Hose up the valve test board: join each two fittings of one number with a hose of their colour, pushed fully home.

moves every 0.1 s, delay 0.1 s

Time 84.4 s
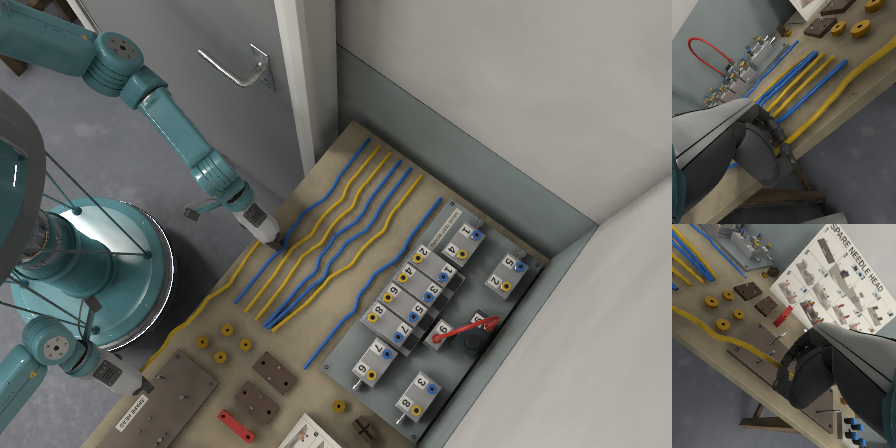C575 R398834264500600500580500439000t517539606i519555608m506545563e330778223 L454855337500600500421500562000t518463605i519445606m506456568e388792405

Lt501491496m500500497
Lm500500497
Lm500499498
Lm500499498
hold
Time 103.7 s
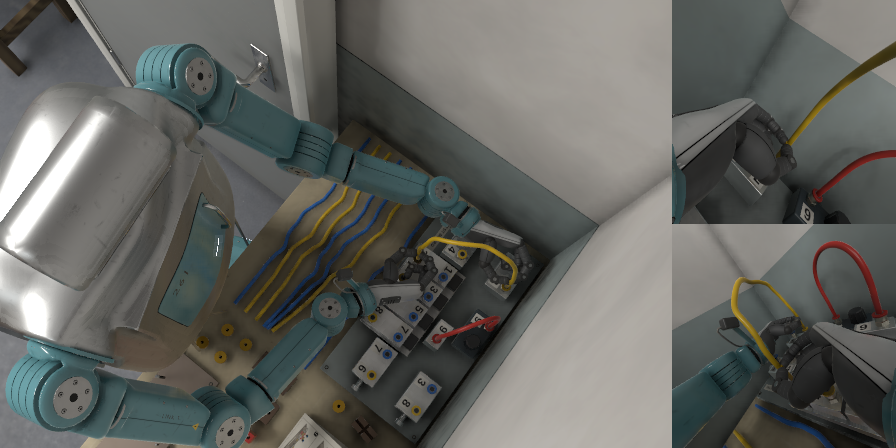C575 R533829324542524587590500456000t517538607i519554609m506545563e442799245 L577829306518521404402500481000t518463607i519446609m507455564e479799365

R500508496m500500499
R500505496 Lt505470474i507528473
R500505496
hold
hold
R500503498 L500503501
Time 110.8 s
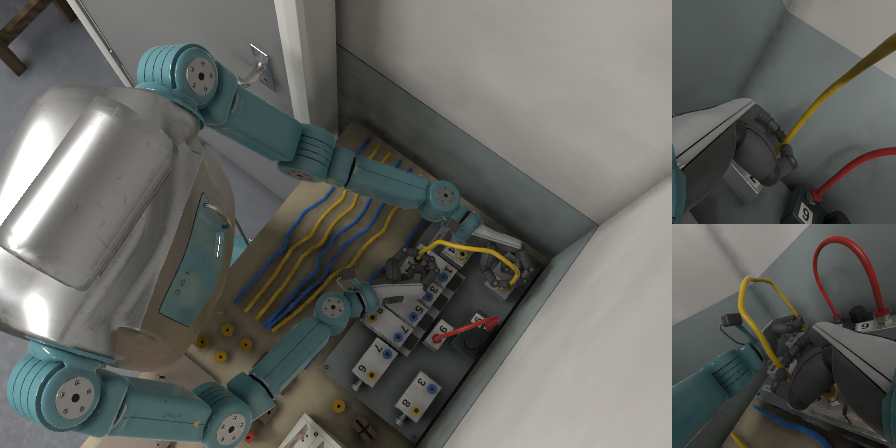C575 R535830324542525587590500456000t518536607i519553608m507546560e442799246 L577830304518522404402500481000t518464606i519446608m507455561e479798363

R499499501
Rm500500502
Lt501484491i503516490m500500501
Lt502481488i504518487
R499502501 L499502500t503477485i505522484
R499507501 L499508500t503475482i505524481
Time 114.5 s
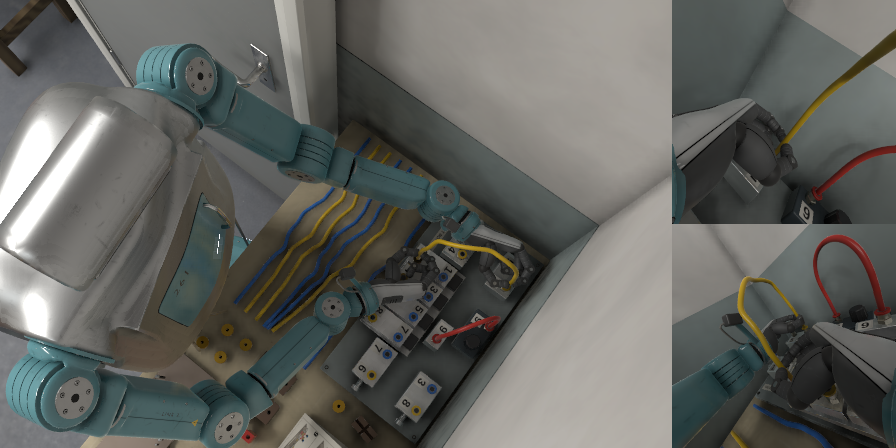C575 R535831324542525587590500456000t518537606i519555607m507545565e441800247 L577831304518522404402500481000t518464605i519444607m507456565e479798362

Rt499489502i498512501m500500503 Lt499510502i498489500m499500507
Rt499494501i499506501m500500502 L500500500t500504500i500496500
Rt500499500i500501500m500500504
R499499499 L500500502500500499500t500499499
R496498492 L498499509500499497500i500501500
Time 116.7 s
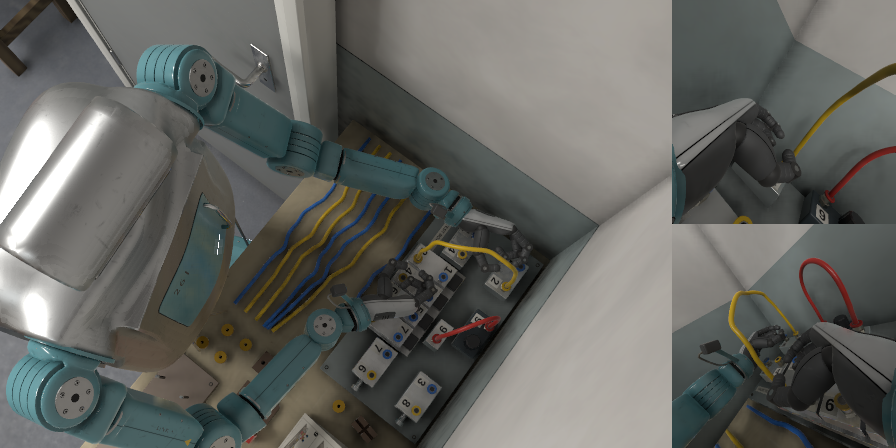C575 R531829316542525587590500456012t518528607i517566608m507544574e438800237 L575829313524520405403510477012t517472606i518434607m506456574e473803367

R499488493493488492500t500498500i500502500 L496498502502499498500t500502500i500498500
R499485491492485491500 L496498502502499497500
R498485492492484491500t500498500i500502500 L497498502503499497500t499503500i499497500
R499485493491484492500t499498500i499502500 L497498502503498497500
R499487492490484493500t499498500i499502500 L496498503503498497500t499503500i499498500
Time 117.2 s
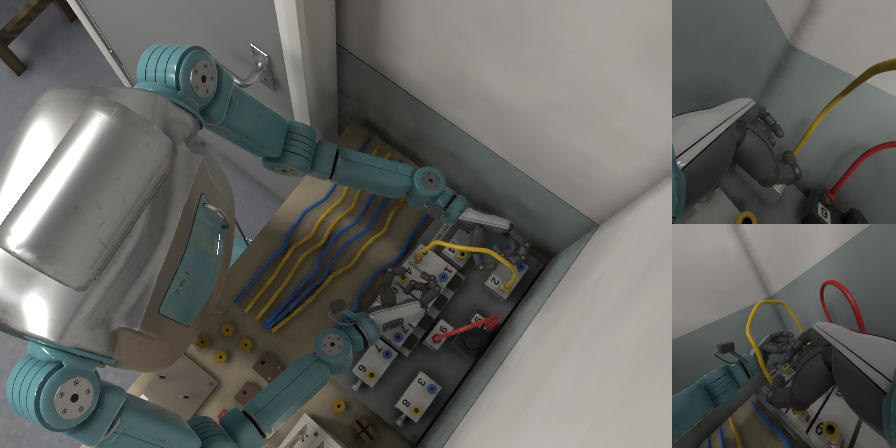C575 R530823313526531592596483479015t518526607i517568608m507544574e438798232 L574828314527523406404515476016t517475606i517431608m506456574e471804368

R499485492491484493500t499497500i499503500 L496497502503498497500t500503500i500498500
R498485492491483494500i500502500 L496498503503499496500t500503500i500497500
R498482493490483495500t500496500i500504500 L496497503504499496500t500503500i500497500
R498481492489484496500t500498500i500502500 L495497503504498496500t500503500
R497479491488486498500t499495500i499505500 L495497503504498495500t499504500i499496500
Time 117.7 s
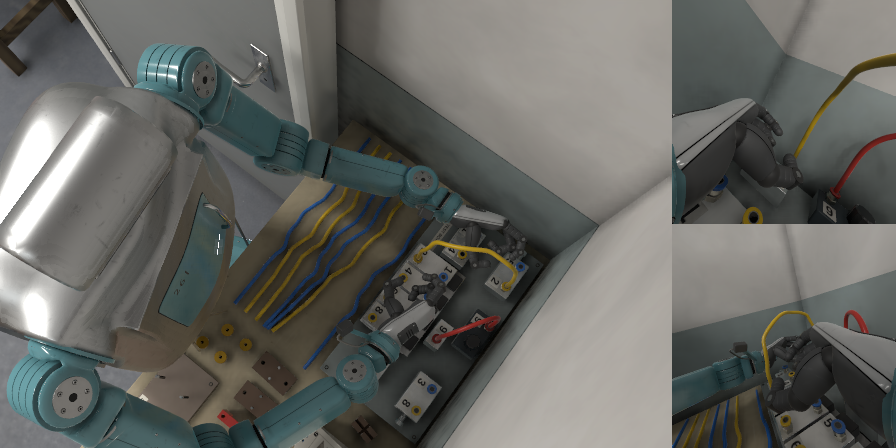C575 R528815309503546589595472512021t517521607i517572608m507544574e441795229 L572827316531527409406523474022t517479606i517427608m506456574e467806369

R497477490486487499500t500498500i500502500 L495497504505498495500i499497500
R496476489485490501500t499495501i499505500 L494496504505498495500t499505502i499495501
R495475489485494502500t500498500i500502500 L494496504505498495500t500503501i500497500
R494473488485499503500t499494504i499506504 L493496504505498496500t499505504i499495504
R494474488486502503500i499504504 L494495504505499496500
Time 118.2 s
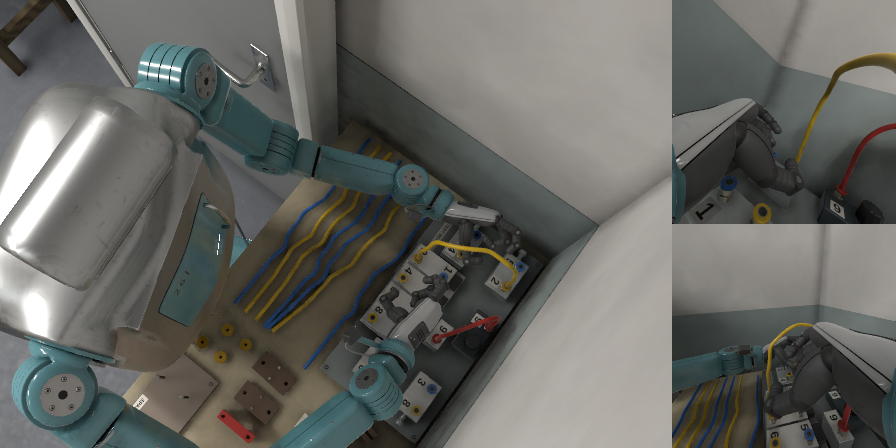C575 R525803303488567573591479535029t516517607i516577608m507544574e450779218 L569825318537532413410533473030t516484608i516422608m506456574e462809370

R497483492491503502500 L496497503
Lt500501501
hold
hold
hold
hold
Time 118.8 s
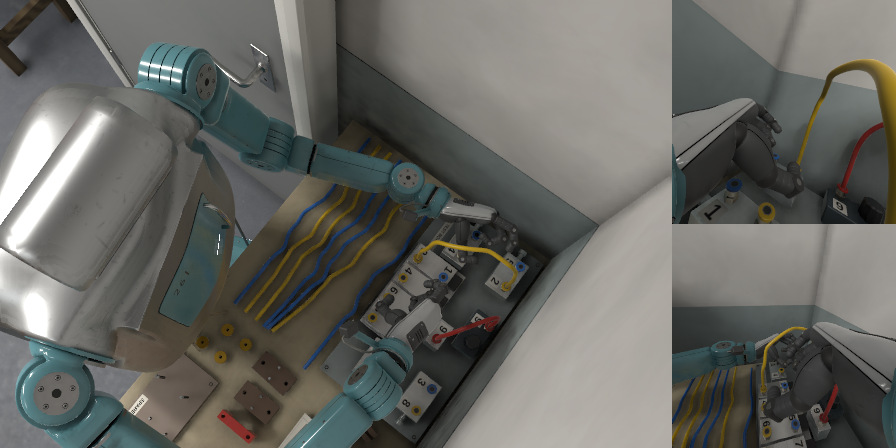C575 R524798299488574566593485534035t515512611i515581612m507544574e452768212 L568824319539534414411537474035t515488611i515419612m506456574e459810372

R499499501 L501500501
hold
L500500501
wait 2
B499500500
B494500501
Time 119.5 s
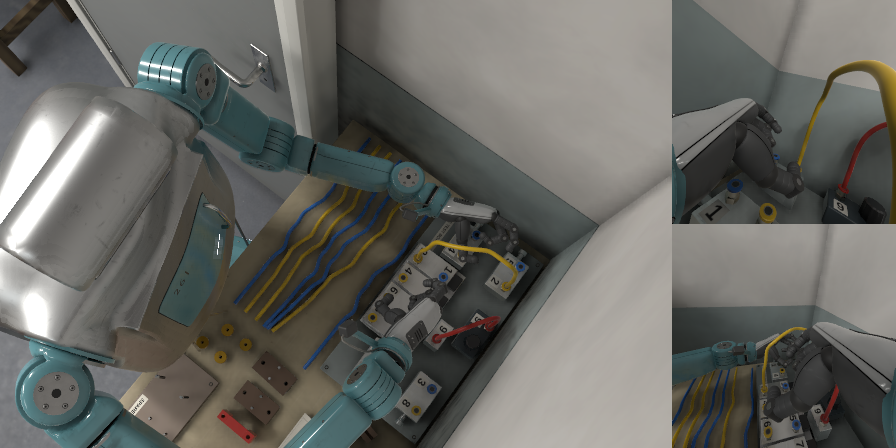C575 R524797300488574566593485534035t515512611i515581612m507544574e452768212 L568824319539534414411537474035t515488611i515419612m506456574e460809372

B484499502
B472498504
B460497505
B451496506
B445495508
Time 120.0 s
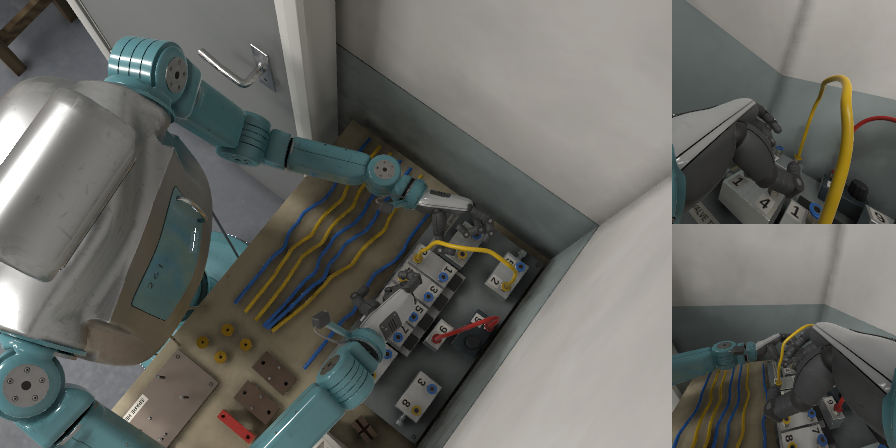C575 R510798304487574566592485535035t515512611i515581612m507544574e442768215 L554825324540534415411537473035t515488611i515419612m506456574e448809375

B440495509
B437495509
B436495508
L500500500 B438495508
B441495508
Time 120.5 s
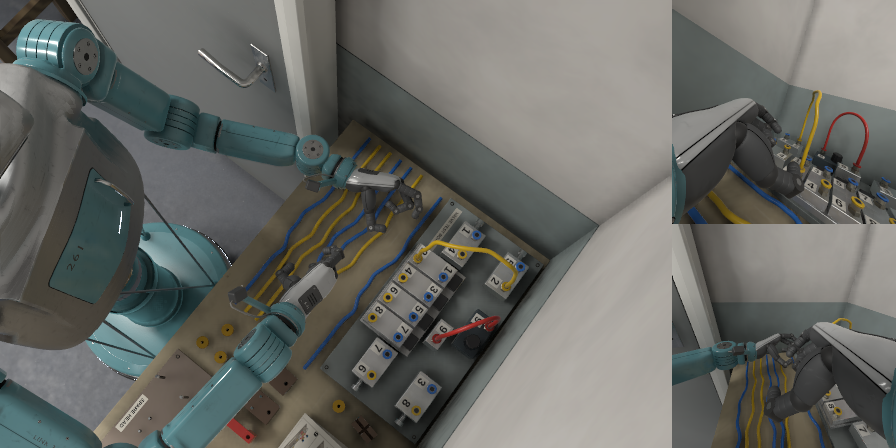C575 R477797315485574565591485538035t515512611i515581612m507544574e413768223 L520824336543533416412537470035t515488611i515419612m506456574e413809383

L501501500500499500500 B447495507
B455496506
B465497505
B475498504
B486499502
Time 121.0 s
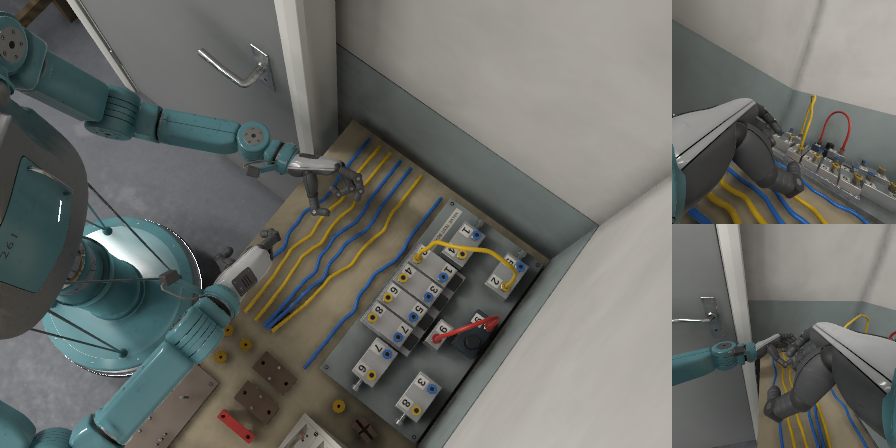C575 R452797322484574565590485540035t515512611i515581612m507544574e388768229 L495824344545533417413537467035t515488611i515419612m506456574e384810389

hold
hold
hold
hold
L499499500
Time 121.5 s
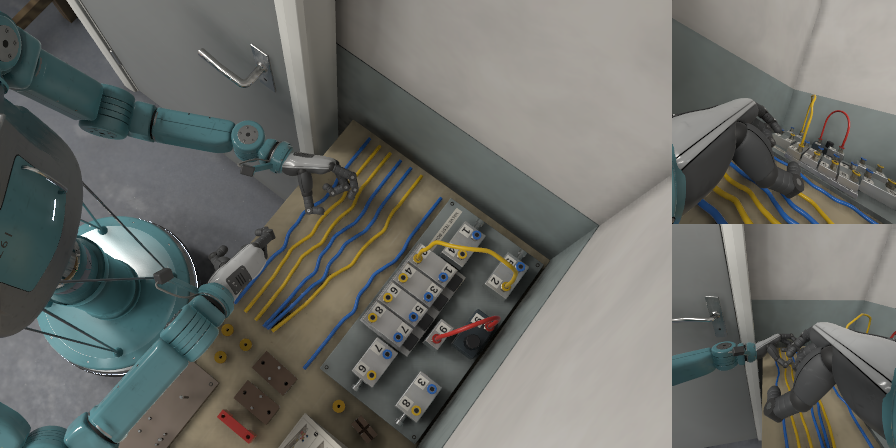C575 R451798322484574565590485540035t515512611i515581612m507544574e385768230 L493825345545534417413537467035t515488611i515419612m506456574e381810389

hold
hold
hold
R496511497497504501500 L489491502505499496500e489503516
R492522493494508502500 L478483504510499492500e479504530
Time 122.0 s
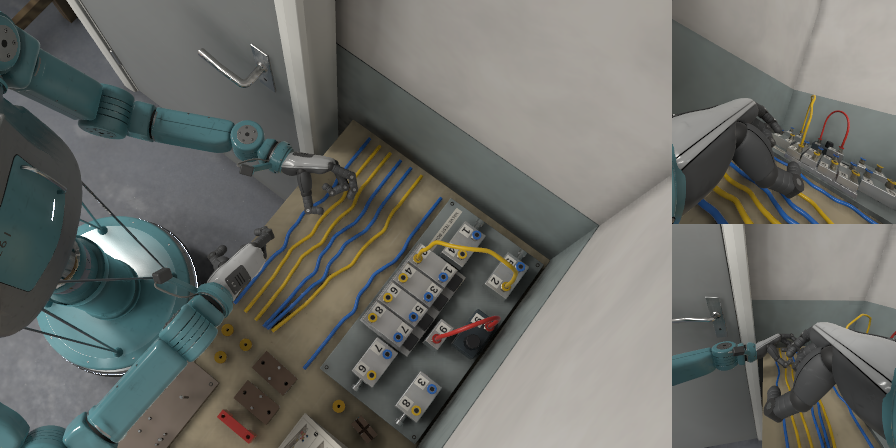C575 R450798322484575565590485540035t515512611i515581612m507544574e385768230 L493824345546534418413537467035t515488611i515419612m506456574e381810389

R489528491492512503500 L470480505513500489500e474504530
R489528492491514504500 L469480504514501488500
R490528491490515504500 L470483503515503489500
R492527492490515504500 L472486504516504490500
R493525493490515504500 L474490504517506492500
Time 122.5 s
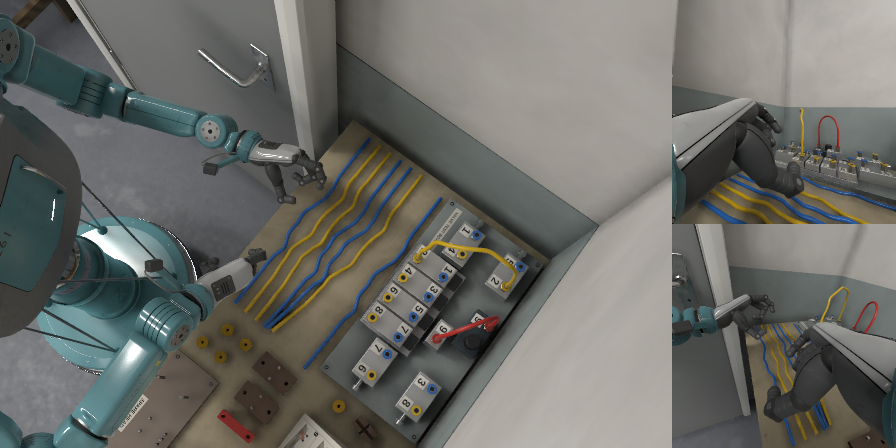C575 R445813317493583555598496519035t515512611i515581612m507544574e381773227 L478815348552544427422560481035t515488611i515419612m506456574e368812401

R493523494489516503500 L476493503517508494500
R494521494489516503500 L478496502516509496500
R494520495489516503500 L480498502516510498500
R495520496489515504500 L482500502517510501500
R495519496490514504500 L484501502517509503500
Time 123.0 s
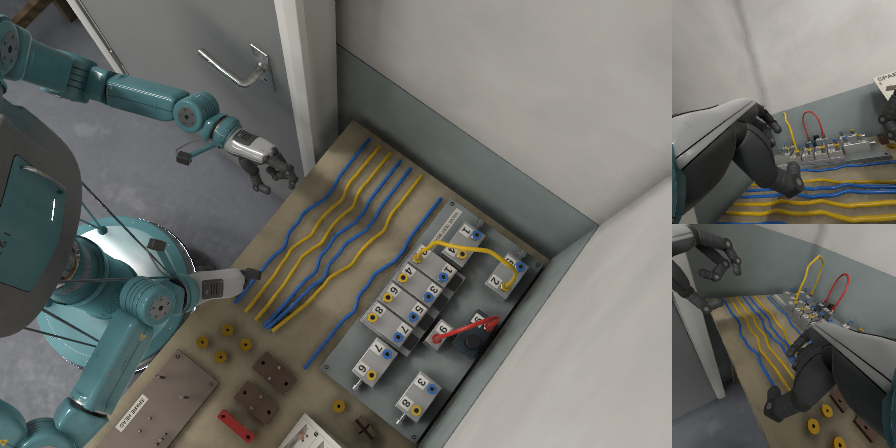C575 R442825314501592539600503491035t515512611i515581612m507544574e379781233 L465813350546561436427568513035t515488611i515419612m506456574e360811409

R496516496490514503500 L485502501517509505500
R497515497490513502500 L487503500517509506500
R497514498491513502500 L489503500517508507500
R497513498492512503500 L490504500517507508500
R498512498492511503500 L491505499516506509500
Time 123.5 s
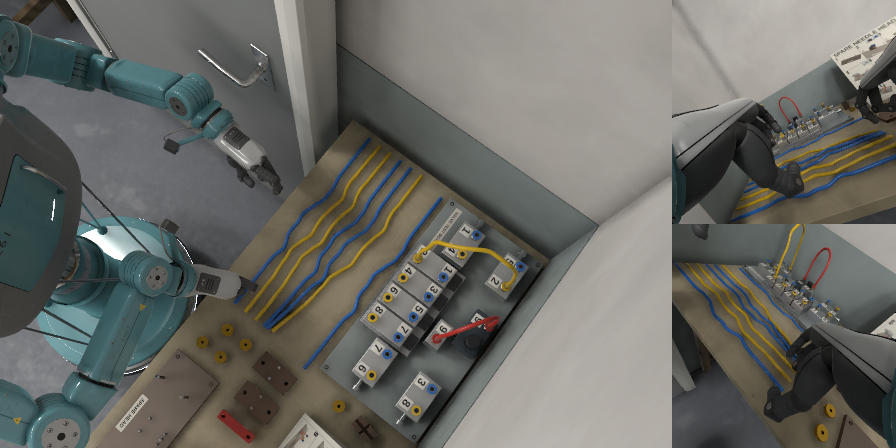C575 R440833311503597523594505466035t515512611i515581612m507544574e381785242 L458816351530583453426551543035t515488611i515419612m506456574e363809414

R498512498492511502500e506502519 L492505499516505509500
R498511499492510502500 L493506498517504509500
R499510499493510502500 L494506499517503509500
R499510499493510502500 L495506498517503510500
R499511500493509502500 L496507498517502510500
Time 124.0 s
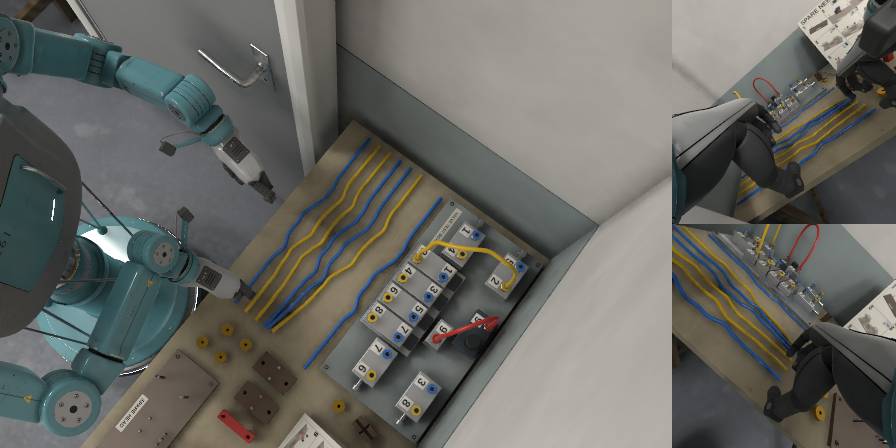C575 R439840310502600507584502446035t515512611i515581612m507544574e384788254 L453820351511598482423520561035t515488611i515419612m506456574e377806415

R500512500494508502500 L497509498515501509500
R500512500495506501500 L498510498512501507500
R500507500 L499507499507500504500
R500502500499501500500 L499503500503500502500
hold
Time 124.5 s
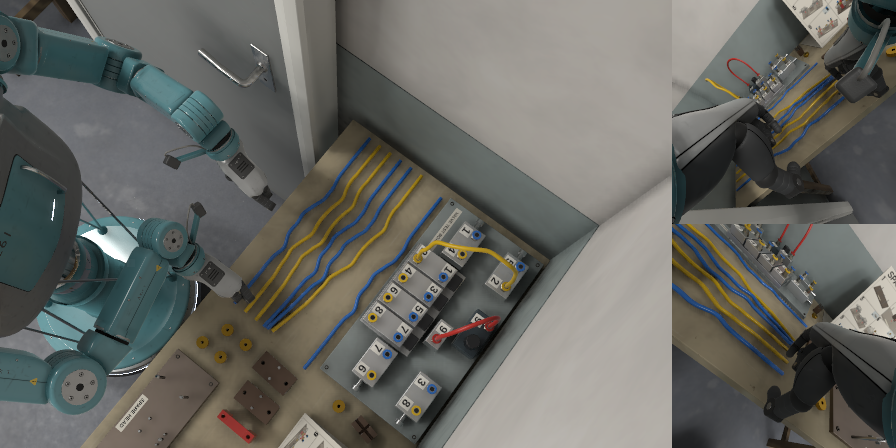C575 R439844309500600500579500439035t515512611i515581612m507544574e384789260 L451824351500600500423500564035t515488611i515419612m506456574e384804411

hold
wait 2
L501500499
R501501499
hold
L500500499
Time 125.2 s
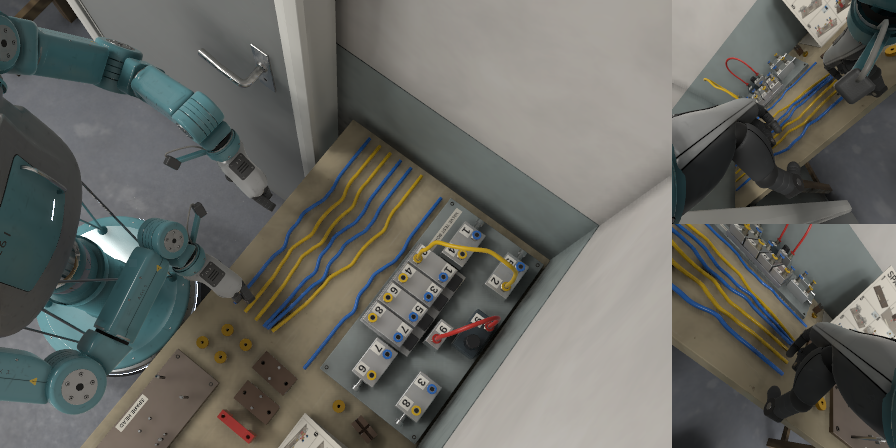C575 R439844309500600500579500439035t515512611i515581612m507544574e384789261 L451824351500600500423500564035t515488611i515419612m506456574e385804411

hold
hold
R505510506
R509520512500499500500t500502497i500498497
R507520510t500504499i500497499
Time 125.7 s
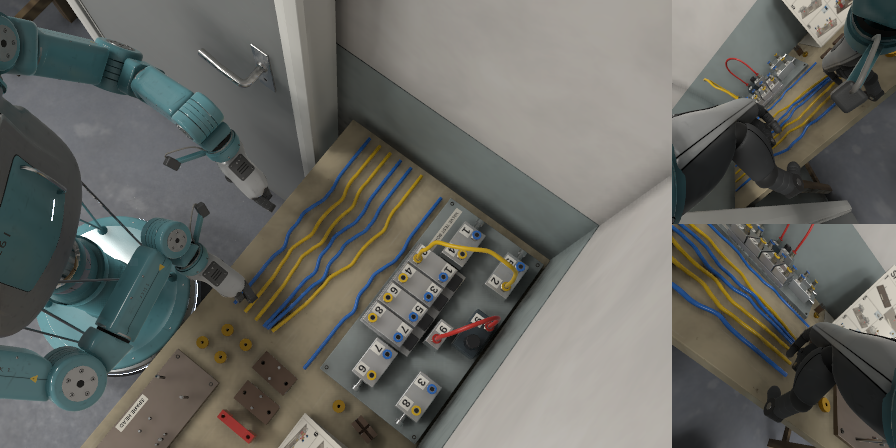C575 R441848311500600500579500439034t515512610i515581611m507544574e384789264 L451824351500600500423500564035t515488611i515419612m506456574e385804411

R503514504t501502497i501498497
R500509500t500501500i500499499
R500506500t500504499i500496498m500500498
R500504500t501504498i501497498m500500501
R500503500i501497499
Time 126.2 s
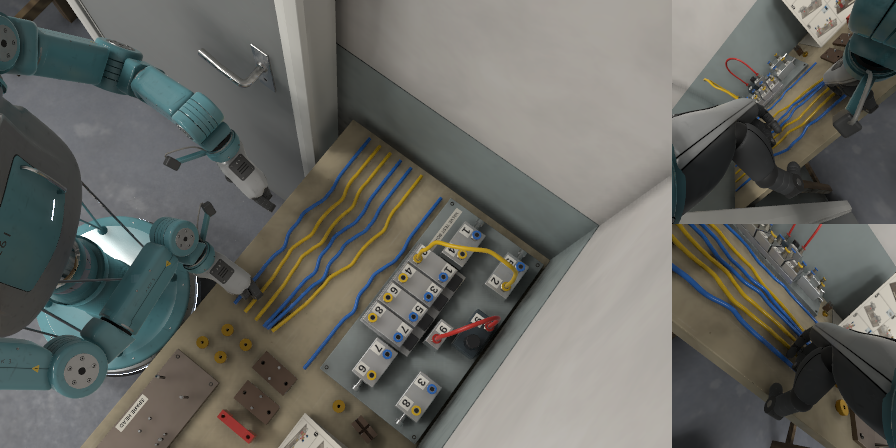C575 R442853312500600500579500439027t516518608i516576608m507544573e383790267 L451824351500600500423500564035t515488611i515419612m506456574e385804411

R500502500i501496499
R500502500t500504499i500495500
Rt500504500i499500500
R500502500t501506500i500502500
Rt501506500i500499500
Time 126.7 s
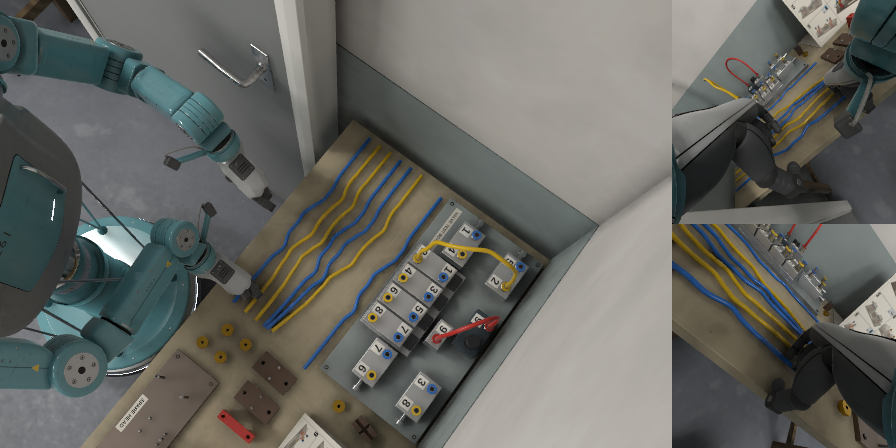C575 R442854312500600500579500439021t516522606i517573607m507544575e383791267 L451824351500600500423500564035t515488611i515419612m506456574e385804411

R500502500t500499499i501495499m500500498
R500503500t500499499i501493499m500500497
Rt500500499i501494499m500500497
Rt500503499i501495499m500500497
Rt500504499i500495499m500500497
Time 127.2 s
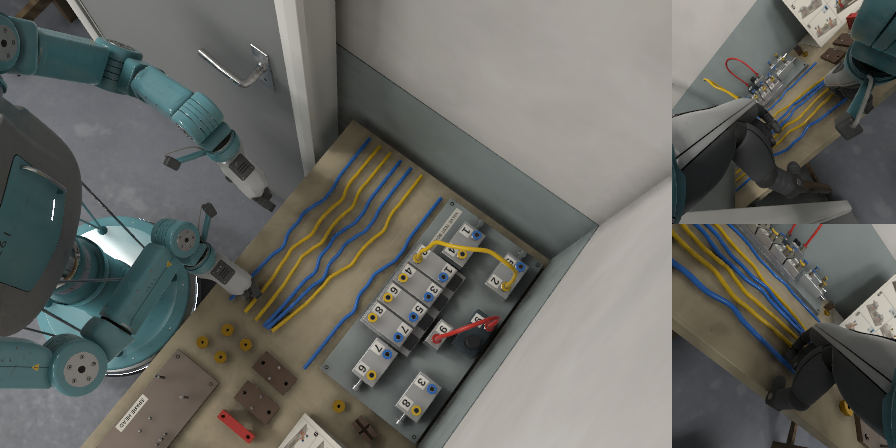C575 R442855312500600500579500439015t517525605i518567606m507544572e383791267 L451824351500600500423500564035t515488611i515419612m506456574e385804411

R500501500t501505499i501495499m500500497
R500501500t501505499i501495499m500500497
Rt501505499i501495499m500500497
Rt501506499i501495499m500500497
Rt500506499i500495499
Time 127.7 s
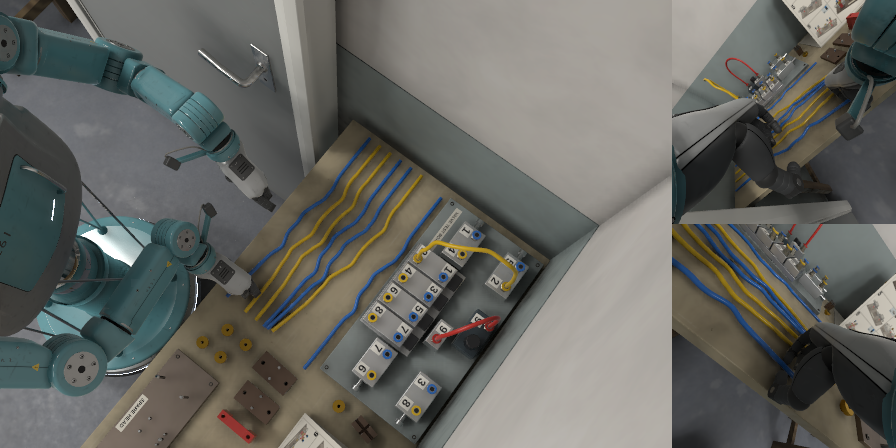C575 R442855312500600500579500439005t518532604i519559605m507544567e383791267 L451824351500600500423500564035t515488611i515419612m506456574e385804411

Rt500506499i500494499m500501498
Rt501506499i501494499m500501498
Rt501506499i501494499
R500501500t501507498i501492498m500500499
Rt501509497i501491497
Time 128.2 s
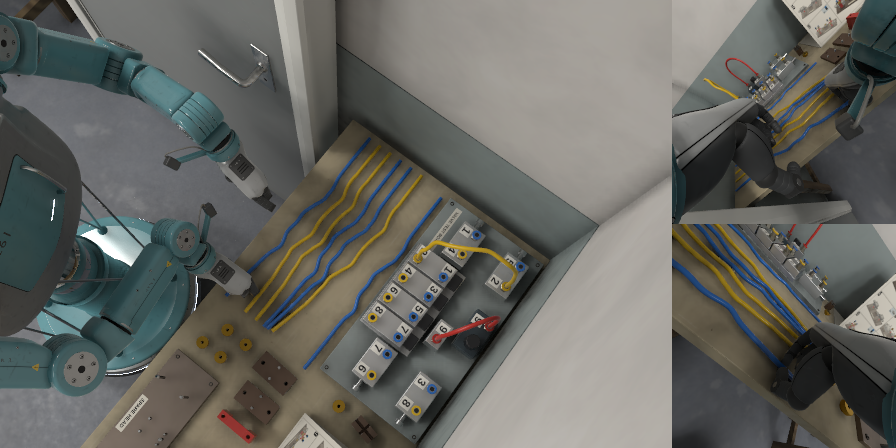C575 R442855312500600500579500439000t518537604i519556606m507545564e383791267 L451824351500600500423500564035t515488611i515419612m506456574e385804411

Rt501510496i502490496
Rt501511495i502489495
Rt501512494i502489494
Ri501488493
hold
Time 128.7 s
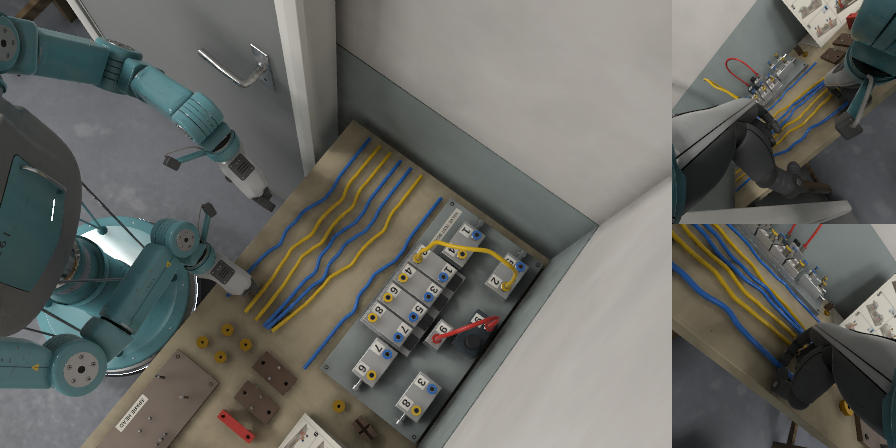C575 R442855312501600500579500439000t518537605i520555607m507545564e383791267 L451824351500600500423500564035t515488611i515419612m506456574e385804411

hold
Rt502513493m500501499
Rt502515491i503486491
R499501499i503485491m500500501e503497498
R499498499t502516491m500499502e503497497
R500492499i503484490m500499503
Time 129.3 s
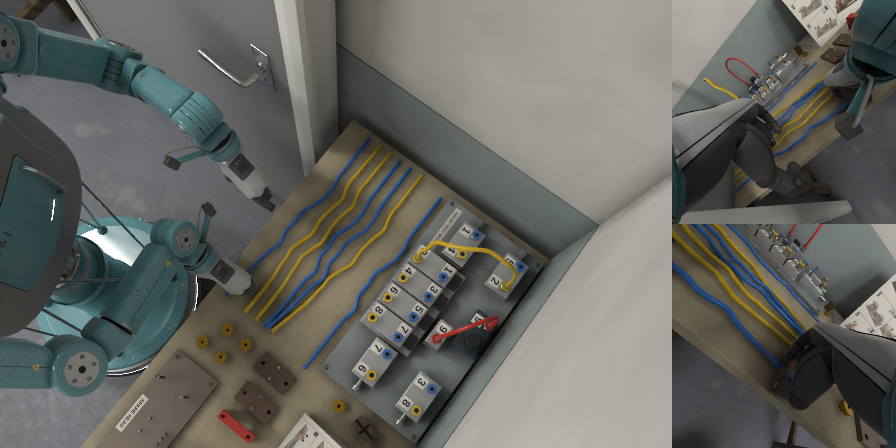C575 R442855312500600500579500439000t517537605i519555607m507545564e383790267 L451824351500600500423500564035t515488611i515419612m506456574e385804411

R499485499t503518490i504483489 L501501500
R495478494t503518489i504482488 L506508500
R490474486 L513516499
R482473476t503520487i504481486 L517521497
R475474467e492496458 L518523497
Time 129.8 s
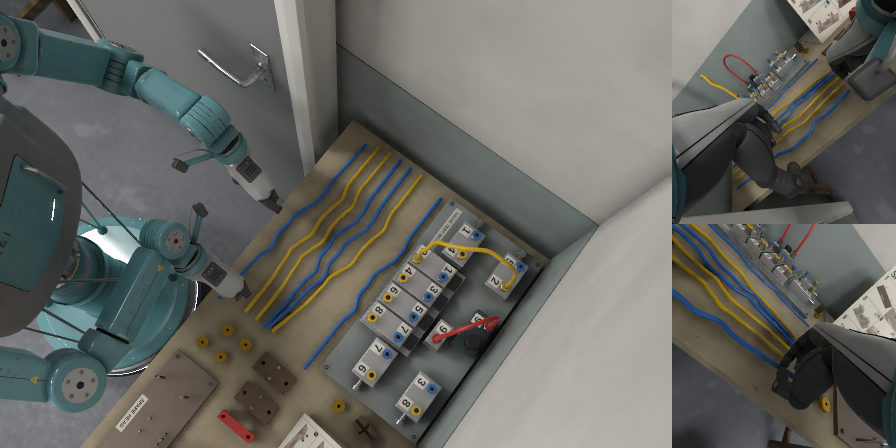C575 R439844309501600500579500439000t517538606i519554608m507544566e384789261 L455828351500600500423500564035t515488611i515419612m506456574e385804410

R470479461i505480485e487496453 L517523498
R467484457t504521486e482496451 L515520498
R465490456500500501500i505479484m500500499e476497452 L514518498
R465493455t504522485e472495454 L513516498
R467496458t504523484i505478483e471493458 L510514498
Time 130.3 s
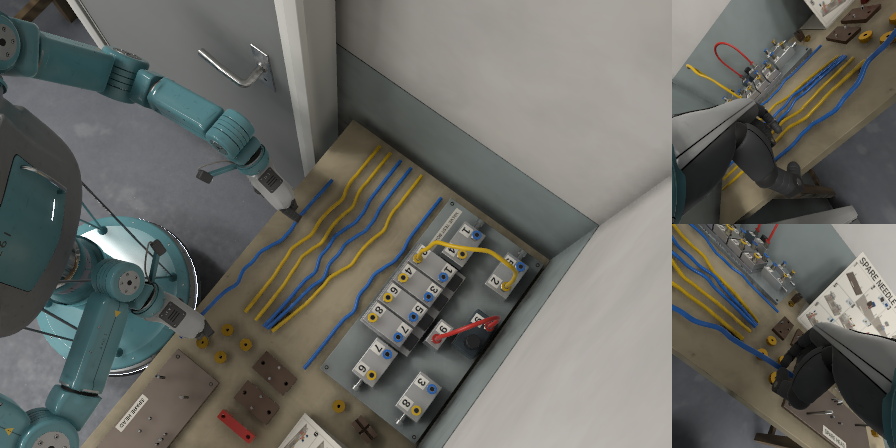C575 R422835287501600500580500440000t517538606i519554609m507544565e376787237 L463839350499600500423499564035t515488611i515419612m506456574e388804406

R471497462e472491463 L509512499
R476499469t504524483i506477482e475491470 L507509500
R481500476e480492477 L505507500
R489500486t505525482i506476480 L503504499
R496500495
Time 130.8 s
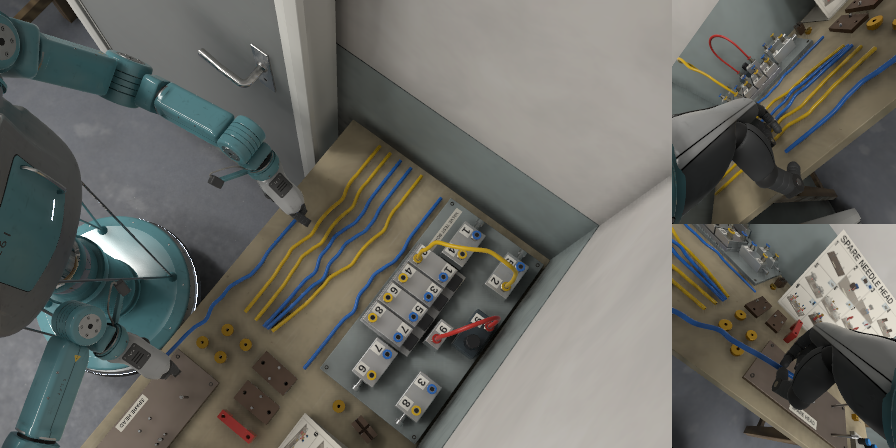C575 R409834271500600500580500439000t517538606i519554609m507544565e362783219 L467844349500600500423500564035t515488611i515419612m506456574e390804404

Rt504526481i506475479m500500499
hold
Rt505527480i507475478
Rt505527479i506474477
hold
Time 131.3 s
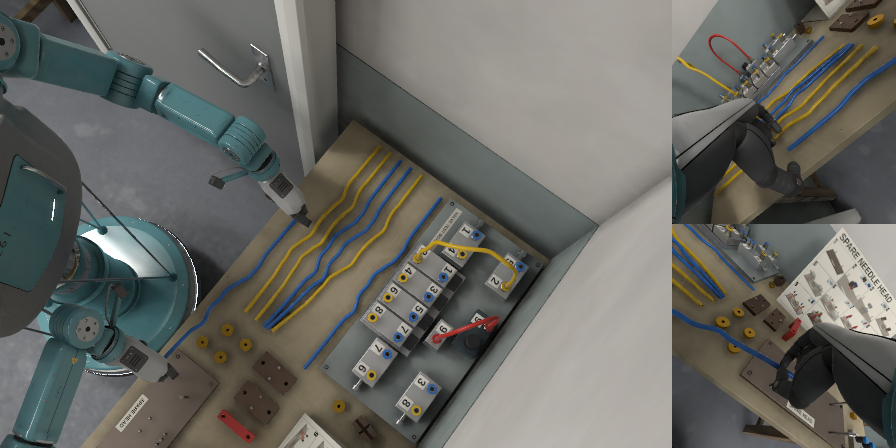C575 R409834270500600500580500439000t517538607i519555609m507544564e361783218 L467844349500600500423500564035t515488611i515419612m506456574e390804403

Rt505528478i507473476m500501499
hold
Rt505529476i507472474
hold
hold
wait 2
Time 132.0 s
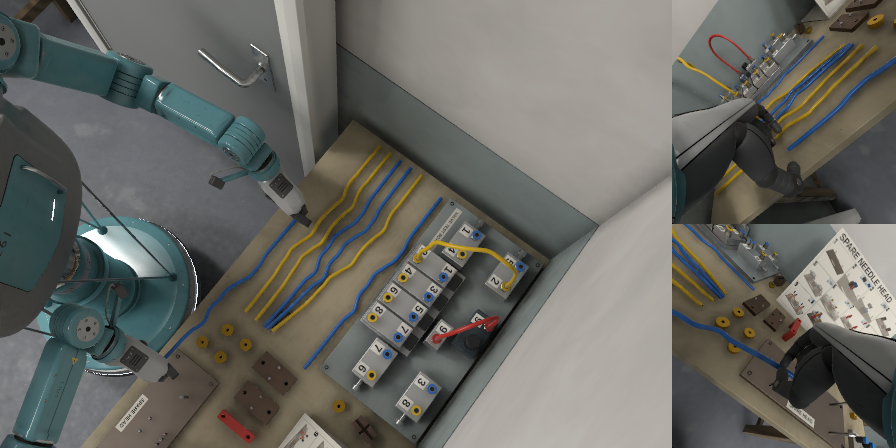C575 R409834270500600500580500439000t517539607i519555609m507545563e361783218 L467844349500600500423500564035t515488611i515419612m506456574e390804403

L492510492
L486520484500501500500t501498497i501502497
L488521487t500496500i500504500
L495515496t500498497i500502497
L499510500t500499499i500501499
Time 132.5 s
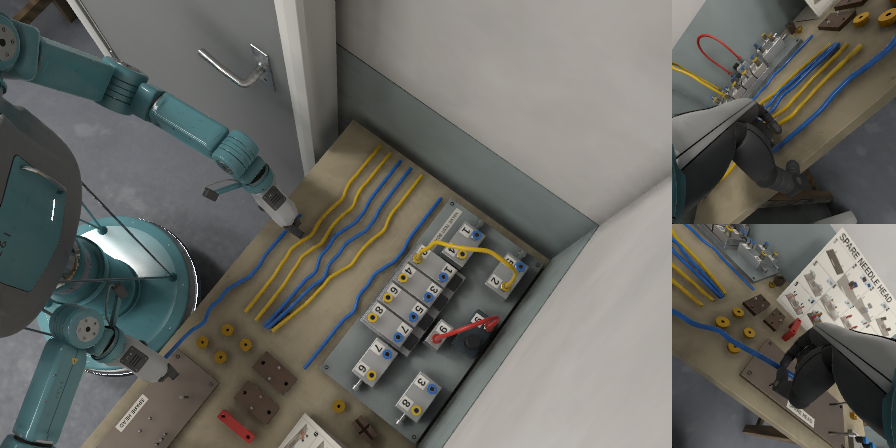C575 R409834270500600500580500439000t517539607i519555609m507545563e361783218 L463851344500600500424500565031t515485610i515421611m506456574e387806401

L500506500t500496499i500504499m500500498
L501504499t501496498i501503498m500500501
L501503499i501503498m500500501
L502502498
L502501498t501496500i501505500
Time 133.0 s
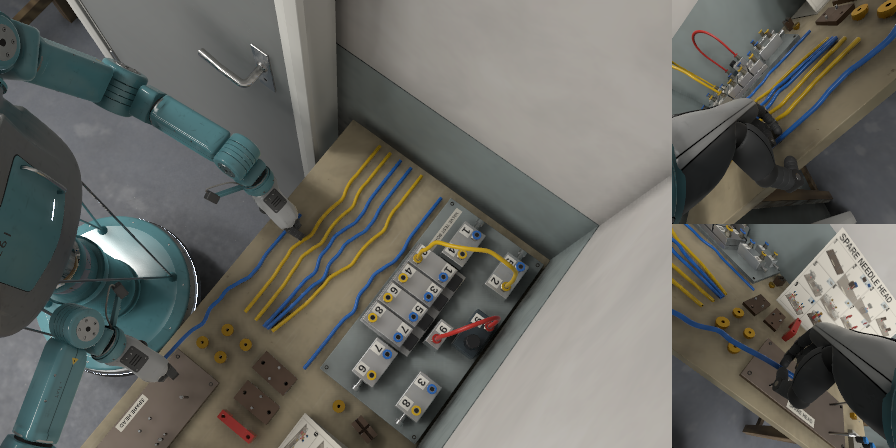C575 R409834270500600500580500439000t517539607i519555609m507545563e361783218 L464854344500600500424500565025t516481606i517425607m506456574e387806400

L503501498i500505500
L503502498t501494500i500505500
L503502498t501492499i500505500
L502501498t501492499i501505500
L502502498t500493500i500504501
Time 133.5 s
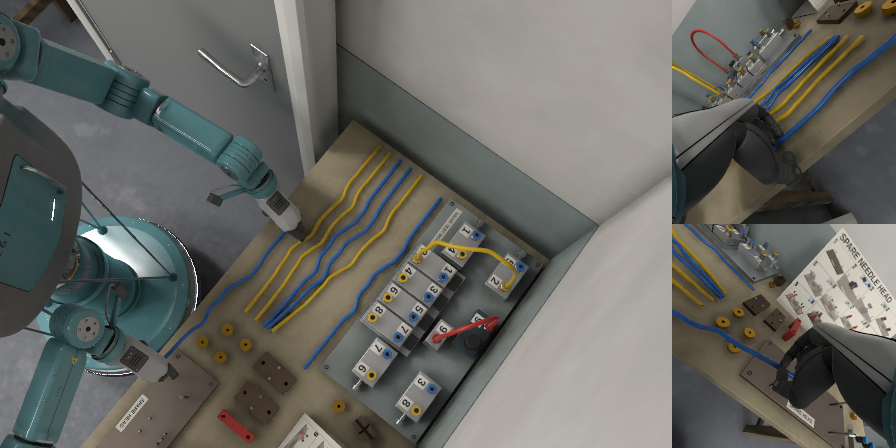C575 R409834270500600500580500439000t517539607i519555609m507545563e361783218 L465855343500600500424500565014t517473606i517432607m506456574e388806399

Lt500498500i501505500
L500502499t500501500
Lt500501500
Lt500498500i500504500
Li500503501
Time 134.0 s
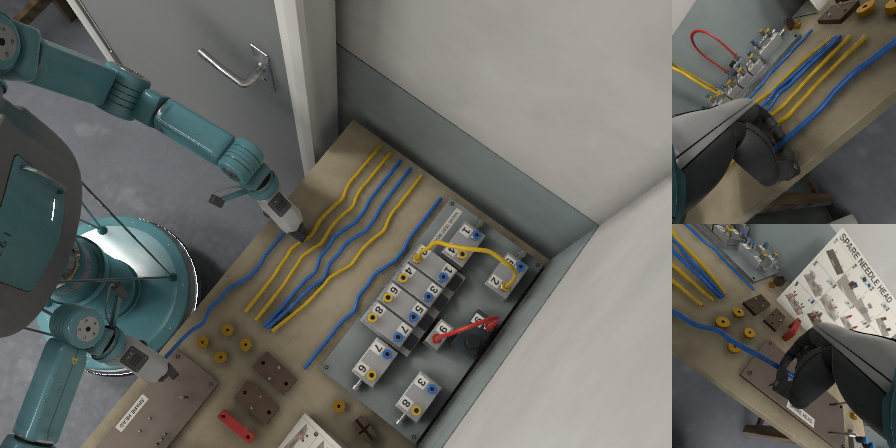C575 R409834270500600500580500439000t517539607i519555609m507545563e361783218 L466855342500600500424500564008t518470606i518437607m506456574e388805398

L499503501i500501500
Lt501494498i501505498m500500497
L499503501t501491496i501509496
Lt501491496i501509496m500500497
Lt501493497i501507498m500500497
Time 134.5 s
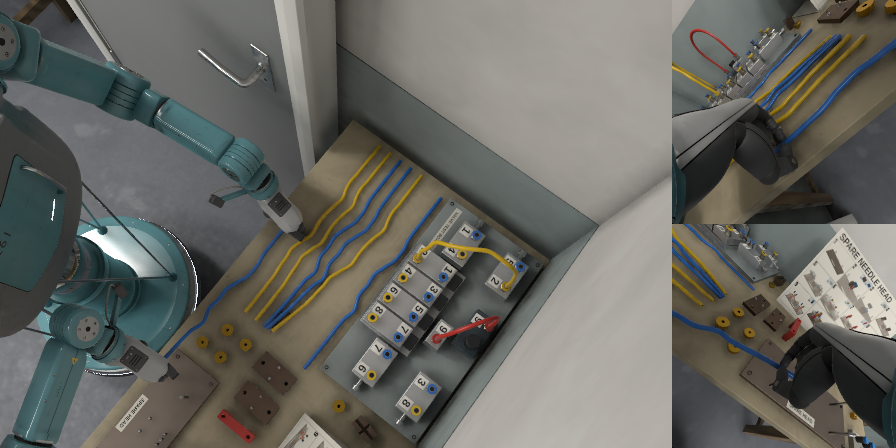C575 R409834270500600500580500439000t517539607i519555609m507545563e361783218 L466855342500600500424500564000t518463604i519443605m506457572e388806398

Lm500500497
Lt500493497m500500497
Li501508497m500500497
Lt501492496m500500497
Lm500500497
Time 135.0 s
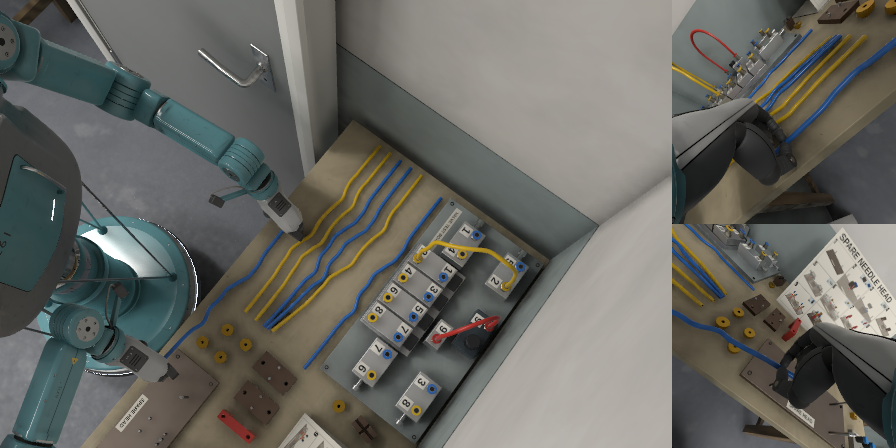C575 R409834270500600500580500439000t517539607i519555609m507545563e361783218 L466855342500600500424500564000t518462605i519444606m506456567e388805398

Lt501491496i502509496m500500497
Lm500499498
Lm500499498
hold
Lt500491495
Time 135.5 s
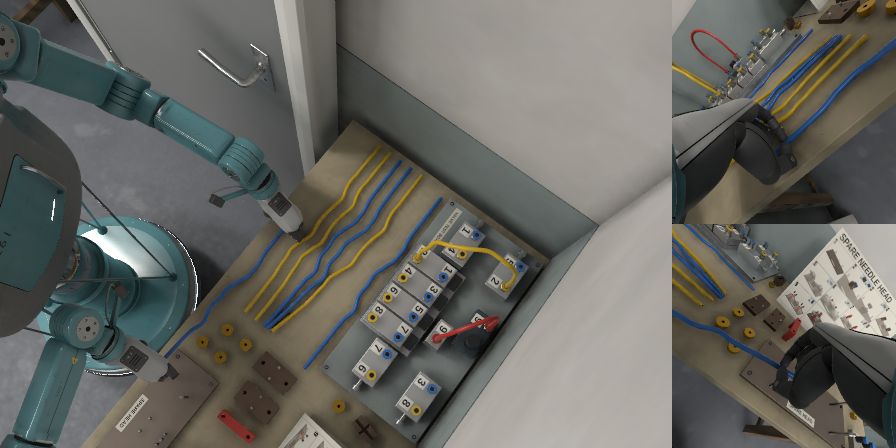C575 R409834270500600500580500439000t517539607i519555609m507545563e361783218 L466855343500600500424500564000t519462605i520444607m506455563e388805398

hold
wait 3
L499500500t501484490i502516490m500500501
L499498500t503475482i504523483
L499492500t504473479i505525480
R500499500501500500500 L499486500500500499500
